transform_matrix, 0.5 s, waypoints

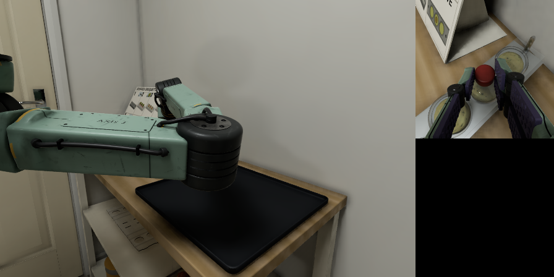R 721 266 105, 38 67 -63, 87 -49 0, 27. Base. Camera 298 -487 281, 60 76 -23, 78 -62 0
matrix: 0.310 0.870 0.384 0.721 0.549 -0.493 0.675 0.266 0.776 0.001 -0.630 0.105; gripper: 0.027
base: 0.000 0.000 0.000

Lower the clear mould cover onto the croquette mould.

matrix: 0.309 0.870 0.384 0.721 0.557 -0.492 0.669 0.266 0.771 0.007 -0.637 0.096; gripper: 0.050
